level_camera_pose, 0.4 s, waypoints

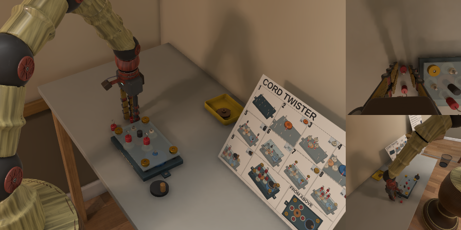R -148 1010 1218, 1 100 1, 54 1 -84, 32. Base. Camera 1034, -1 64 77, 100 1 0
R463752554501600501554501416032 B500500500

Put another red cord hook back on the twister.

R463752555501600501554500416000
